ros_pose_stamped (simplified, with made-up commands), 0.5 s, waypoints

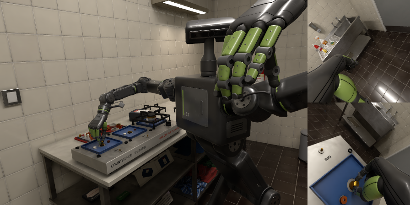R 407 -360 958, 1 0 -100, 77 64 1, 4, tips 12 33 125, 17 59 126, 6 45 72, -10 41 63, -21 40 57. L 325 428 1301, 0 0 -100, -100 0 0, 96, tips 15 12 123, 21 -106 124, 4 -106 125, -13 -107 122, -28 -104 102. Base. Camera 598 635 1350, -44 -87 -21, -88 46 -6
right_pose: {position: {x: 0.4072, y: -0.3603, z: 0.9582}, orientation: {x: 0.426, y: 0.905, z: 0.002, w: 0.002}}
right_gripper: {position: 0.0037}
right_thumb: {thumb_x: 0.0122, thumb_y: 0.0335, thumb_z: 0.1245}
right_index: {index_x: 0.0168, index_y: 0.0595, index_z: 0.1259}
right_middle: {middle_x: 0.0064, middle_y: 0.0449, middle_z: 0.0721}
right_ring: {ring_x: -0.0102, ring_y: 0.0414, ring_z: 0.0633}
right_little: {little_x: -0.0214, little_y: 0.0399, little_z: 0.0575}
left_pose: {position: {x: 0.3254, y: 0.4276, z: 1.3011}, orientation: {x: 0.707, y: -0.707, z: 0.000, w: 0.001}}
left_gripper: {position: 0.0960}
left_thumb: {thumb_x: 0.0150, thumb_y: 0.0120, thumb_z: 0.1231}
left_index: {index_x: 0.0211, index_y: -0.1057, index_z: 0.1242}
left_middle: {middle_x: 0.0040, middle_y: -0.1062, middle_z: 0.1253}
left_ring: {ring_x: -0.0125, ring_y: -0.1069, ring_z: 0.1215}
left_little: {little_x: -0.0281, little_y: -0.1044, little_z: 0.1022}
base: {forward: 0.0000, left: 0.0000, turn_left: 0.000}

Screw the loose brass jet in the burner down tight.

right_pose: {position: {x: 0.4070, y: -0.3608, z: 0.9585}, orientation: {x: 0.427, y: 0.904, z: 0.002, w: 0.002}}
right_gripper: {position: 0.0106}
right_thumb: {thumb_x: 0.0115, thumb_y: 0.0288, thumb_z: 0.1246}
right_index: {index_x: 0.0198, index_y: 0.0635, index_z: 0.1259}
right_middle: {middle_x: 0.0063, middle_y: 0.0448, middle_z: 0.0721}
right_ring: {ring_x: -0.0102, ring_y: 0.0413, ring_z: 0.0626}
right_little: {little_x: -0.0210, little_y: 0.0399, little_z: 0.0576}
left_pose: {position: {x: 0.3253, y: 0.4275, z: 1.3012}, orientation: {x: 0.707, y: -0.707, z: -0.001, w: 0.000}}
base: {forward: 0.0000, left: 0.0002, turn_left: 0.000}
